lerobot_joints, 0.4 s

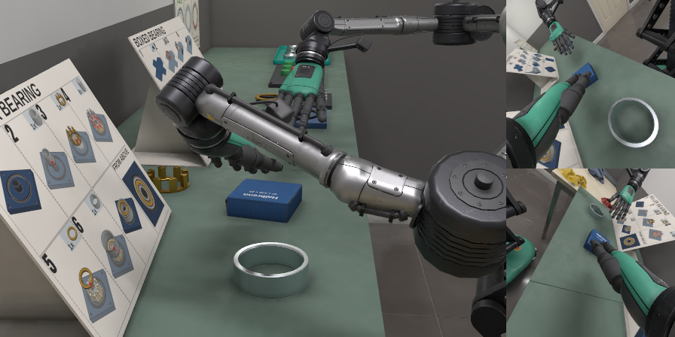R joints 89 51 -82 96 115 -66 -53, 493 -114 82, -1 3 -100, -2 100 3, 29, tips 56 104 74, 27 143 96, 4 153 103, -18 145 97, -40 123 85. L joints 45 59 -22 91 104 -94 -66, 473 305 86, -1 -6 -100, -7 100 -6, 30, tips 56 -104 75, 27 -144 97, 5 -153 103, -18 -145 97, -40 -122 85. Torso joints 231. Base. Camera 161 1061 426, 34 -88 -32, -93 -36 -1
{"right_j1.pos": 89.1, "right_j2.pos": 51.1, "right_j3.pos": -82.3, "right_j4.pos": 95.5, "right_j5.pos": 114.7, "right_j6.pos": -66.0, "right_j7.pos": -53.2, "right_grip.pos": 30, "right_thumb_x.pos": 55.6, "right_thumb_y.pos": 104.0, "right_thumb_z.pos": 74.3, "right_index_x.pos": 26.5, "right_index_y.pos": 143.3, "right_index_z.pos": 96.4, "right_middle_x.pos": 3.8, "right_middle_y.pos": 152.9, "right_middle_z.pos": 102.8, "right_ring_x.pos": -17.7, "right_ring_y.pos": 145.2, "right_ring_z.pos": 97.2, "right_little_x.pos": -39.8, "right_little_y.pos": 123.1, "right_little_z.pos": 85.4, "left_j1.pos": 45.0, "left_j2.pos": 59.1, "left_j3.pos": -22.4, "left_j4.pos": 91.2, "left_j5.pos": 103.5, "left_j6.pos": -93.7, "left_j7.pos": -65.6, "left_grip.pos": 31, "left_thumb_x.pos": 55.6, "left_thumb_y.pos": -103.5, "left_thumb_z.pos": 74.5, "left_index_x.pos": 27.0, "left_index_y.pos": -143.7, "left_index_z.pos": 96.9, "left_middle_x.pos": 4.6, "left_middle_y.pos": -152.9, "left_middle_z.pos": 103.2, "left_ring_x.pos": -17.8, "left_ring_y.pos": -144.8, "left_ring_z.pos": 97.2, "left_little_x.pos": -39.9, "left_little_y.pos": -122.4, "left_little_z.pos": 85.2, "t1.pos": 230.9, "forward.pos": 0.0, "left.pos": 0.0, "turn_left.pos": 0.0}

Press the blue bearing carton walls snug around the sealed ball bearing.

{"right_j1.pos": 92.3, "right_j2.pos": 53.8, "right_j3.pos": -82.7, "right_j4.pos": 95.6, "right_j5.pos": 116.8, "right_j6.pos": -70.1, "right_j7.pos": -54.4, "right_grip.pos": 30, "right_thumb_x.pos": 55.5, "right_thumb_y.pos": 103.8, "right_thumb_z.pos": 74.0, "right_index_x.pos": 26.5, "right_index_y.pos": 143.3, "right_index_z.pos": 96.4, "right_middle_x.pos": 4.8, "right_middle_y.pos": 153.7, "right_middle_z.pos": 102.0, "right_ring_x.pos": -17.7, "right_ring_y.pos": 145.1, "right_ring_z.pos": 97.4, "right_little_x.pos": -39.8, "right_little_y.pos": 123.2, "right_little_z.pos": 85.5, "left_j1.pos": 45.6, "left_j2.pos": 60.6, "left_j3.pos": -21.4, "left_j4.pos": 90.2, "left_j5.pos": 104.5, "left_j6.pos": -95.7, "left_j7.pos": -66.4, "left_grip.pos": 30, "left_thumb_x.pos": 56.4, "left_thumb_y.pos": -103.9, "left_thumb_z.pos": 74.6, "left_index_x.pos": 26.9, "left_index_y.pos": -143.7, "left_index_z.pos": 96.9, "left_middle_x.pos": 4.6, "left_middle_y.pos": -153.2, "left_middle_z.pos": 101.8, "left_ring_x.pos": -17.7, "left_ring_y.pos": -145.0, "left_ring_z.pos": 96.9, "left_little_x.pos": -39.9, "left_little_y.pos": -122.5, "left_little_z.pos": 85.1, "t1.pos": 230.8, "forward.pos": 0.0, "left.pos": 0.1, "turn_left.pos": 0.0}
